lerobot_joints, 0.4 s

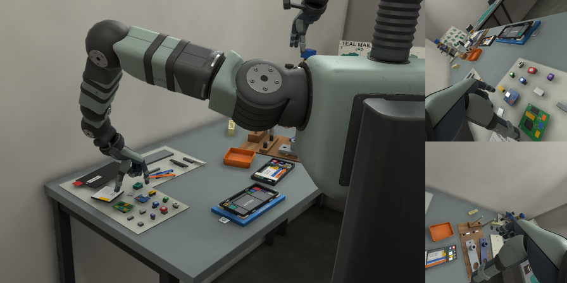R joints 142 -3 57 75 61 -23 -11, 562 12 403, 0 0 -100, 100 0 0, 81, tips 13 -10 103, 18 89 104, 3 90 105, -11 90 102. L joints 129 64 -7 85 -1 -39 -106, 396 464 52, -12 1 -99, -61 79 8, 56, tips 12 7 104, 12 -86 104, 6 -36 62, -8 -34 55. Torso joints 821. Base. Camera -659 372 618, 92 -10 -38, -9 -99 5
{"right_j1.pos": 142.0, "right_j2.pos": -2.5, "right_j3.pos": 57.3, "right_j4.pos": 75.0, "right_j5.pos": 61.0, "right_j6.pos": -22.7, "right_j7.pos": -10.9, "right_grip.pos": 100, "right_thumb_x.pos": 12.5, "right_thumb_y.pos": -10.3, "right_thumb_z.pos": 103.3, "right_index_x.pos": 17.8, "right_index_y.pos": 89.0, "right_index_z.pos": 104.3, "right_middle_x.pos": 3.3, "right_middle_y.pos": 89.6, "right_middle_z.pos": 105.3, "right_ring_x.pos": -10.6, "right_ring_y.pos": 89.9, "right_ring_z.pos": 102.2, "left_j1.pos": 129.5, "left_j2.pos": 63.8, "left_j3.pos": -7.1, "left_j4.pos": 84.7, "left_j5.pos": -1.3, "left_j6.pos": -39.4, "left_j7.pos": -105.8, "left_grip.pos": 70, "left_thumb_x.pos": 12.1, "left_thumb_y.pos": 7.5, "left_thumb_z.pos": 104.1, "left_index_x.pos": 12.3, "left_index_y.pos": -86.3, "left_index_z.pos": 104.3, "left_middle_x.pos": 5.6, "left_middle_y.pos": -36.5, "left_middle_z.pos": 62.3, "left_ring_x.pos": -8.4, "left_ring_y.pos": -34.1, "left_ring_z.pos": 55.2, "t1.pos": 820.7, "forward.pos": 0.0, "left.pos": 0.0, "turn_left.pos": 0.0}

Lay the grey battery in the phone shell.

{"right_j1.pos": 142.0, "right_j2.pos": -2.5, "right_j3.pos": 57.3, "right_j4.pos": 75.0, "right_j5.pos": 61.0, "right_j6.pos": -22.7, "right_j7.pos": -11.0, "right_grip.pos": 100, "right_thumb_x.pos": 12.5, "right_thumb_y.pos": -10.3, "right_thumb_z.pos": 103.3, "right_index_x.pos": 17.8, "right_index_y.pos": 89.0, "right_index_z.pos": 104.3, "right_middle_x.pos": 3.3, "right_middle_y.pos": 89.6, "right_middle_z.pos": 105.3, "right_ring_x.pos": -10.6, "right_ring_y.pos": 89.9, "right_ring_z.pos": 102.2, "left_j1.pos": 131.1, "left_j2.pos": 71.7, "left_j3.pos": -6.4, "left_j4.pos": 79.2, "left_j5.pos": -2.3, "left_j6.pos": -34.4, "left_j7.pos": -99.5, "left_grip.pos": 69, "left_thumb_x.pos": 12.2, "left_thumb_y.pos": 7.5, "left_thumb_z.pos": 104.1, "left_index_x.pos": 12.3, "left_index_y.pos": -86.2, "left_index_z.pos": 104.3, "left_middle_x.pos": 5.6, "left_middle_y.pos": -36.6, "left_middle_z.pos": 61.8, "left_ring_x.pos": -8.4, "left_ring_y.pos": -34.1, "left_ring_z.pos": 55.3, "t1.pos": 820.7, "forward.pos": 0.0, "left.pos": 0.0, "turn_left.pos": 0.0}
